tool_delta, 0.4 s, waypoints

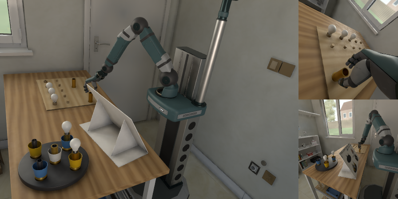R -314 710 1432, 1 100 0, -93 1 37, 48, tips 15 15 125, 21 78 126, 4 78 126. Base. Camera 796, 6 44 89, 99 -14 0

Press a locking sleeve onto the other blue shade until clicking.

R500500510499500499492t500502500i500497500m501498499 B500500500
